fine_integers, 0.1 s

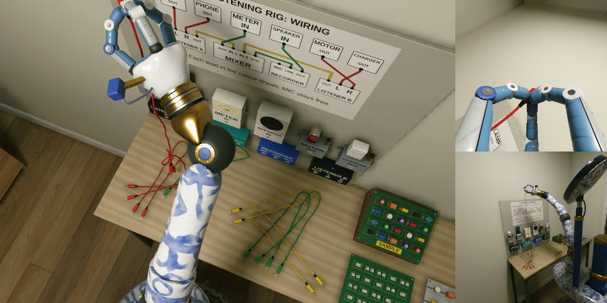R 525 193 843, 51 77 38, 62 -63 47, 5, tips 0 -12 133, 5 3 128, -11 8 133. Base. Camera 199 -103 1282, 35 13 -93, 38 -92 1
52451,19258,84317,-11373,-10789,-22706,525,0,-1228,13302,537,287,12752,-1068,826,13261,0,0,0

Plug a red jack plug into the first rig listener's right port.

52460,19246,84344,-11373,-10790,-22706,0,0,-519,12748,497,295,12855,-298,-4,12506,0,0,0
